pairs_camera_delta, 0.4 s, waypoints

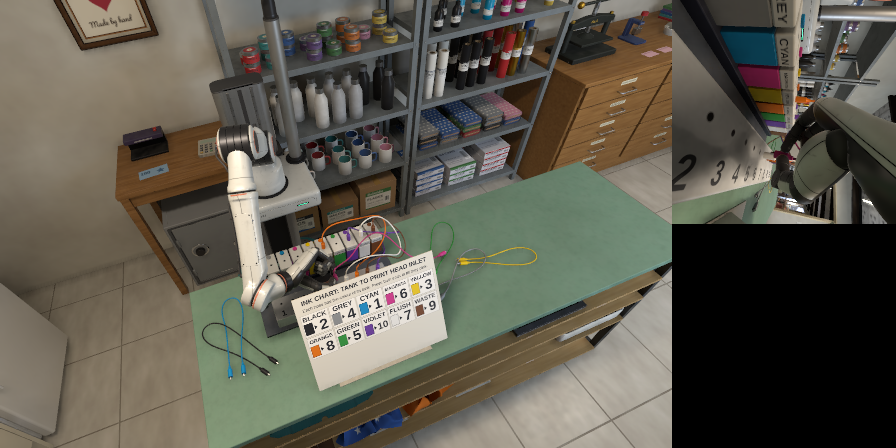R 3 172 1222, 87 31 38, 2 -80 60, 0, tips 25 52 155, 26 80 158, 9 65 88, -14 61 79, -32 59 72. Base. Camera 1960, -7 -68 -73

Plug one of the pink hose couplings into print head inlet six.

position x=+5 y=+11 z=+11 rotation rx=-3.1 ry=-2.6 rz=+0.8 thumb thumb_x=+3 thumb_y=+18 thumb_z=-9 index index_x=+4 index_y=-17 index_z=-10 middle middle_x=+0 middle_y=+0 middle_z=+1 ring ring_x=-1 ring_y=+0 ring_z=+0 little little_x=+1 little_y=+0 little_z=+0 | base forward=+0 left=+0 turn_left=+0.0
